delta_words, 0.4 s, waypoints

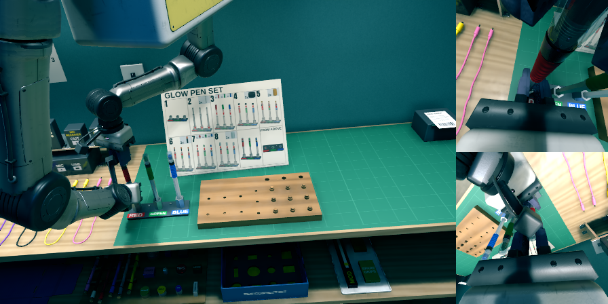R -361 565 842, 0 100 0, -90 0 44, 15. L -361 681 842, -1 50 87, 100 0 1, 11. Base. Camera 770, -5 56 83, 100 9 0

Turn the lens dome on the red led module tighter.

R near 1 cw 15 close 15 L right 0 close 11
